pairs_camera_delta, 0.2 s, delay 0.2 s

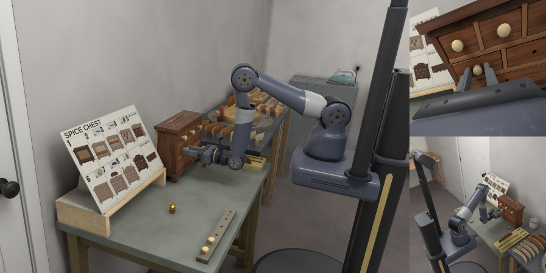R -75 57 1409, -93 -18 34, 37 -30 88, 31. Base. Camera 685, 5 -94 -35

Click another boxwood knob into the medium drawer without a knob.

position x=+25 y=+10 z=-18 rotation rx=-1.2 ry=-0.4 rz=-3.4 | base forward=+0 left=+0 turn_left=+0.0
